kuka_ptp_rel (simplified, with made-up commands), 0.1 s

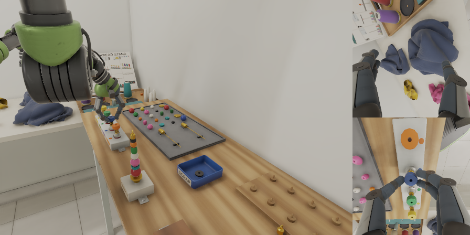R joints -41 1 91 -38 -81 -104, 438 -3 84, 0 0 -100, -84 54 0, 23, tips 0 -22 145, 12 18 146, -12 17 146. L joints 28 8 94 -6 -108 -8, 521 467 148, 49 27 -83, -80 -25 -55, 126, tips 0 75 145, 12 -74 147, -12 -74 147. Torso joints 812. Base. Camera -157 -542 419, 84 37 -40, 41 -91 1

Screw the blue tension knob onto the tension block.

R: PTP_REL {A1 -0.26, A2 -0.13, A3 0.21, A4 -0.04, A5 -0.23, A6 0.16}
R: GRIP(29.2)
R: SET_thumb({thumb_x 0.0, thumb_y -2.3, thumb_z 0.2})
R: SET_index({index_x 0.0, index_y 1.5, index_z 0.0})
R: SET_middle({middle_x 0.0, middle_y 1.6, middle_z 0.1})
